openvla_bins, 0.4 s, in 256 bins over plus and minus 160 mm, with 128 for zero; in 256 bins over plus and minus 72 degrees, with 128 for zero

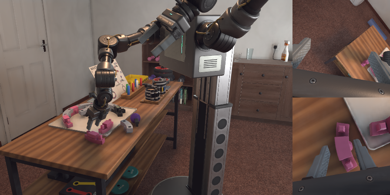R -267 140 1208, -37 77 52, 57 -26 78, 46. L 8 -159 727, -74 67 10, -33 -48 81, 110. Base. Camera 597, 0 -95 -31

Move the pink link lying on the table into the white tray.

128 152 136 128 128 128 107 128 128 128 128 128 128 255 128 128 128
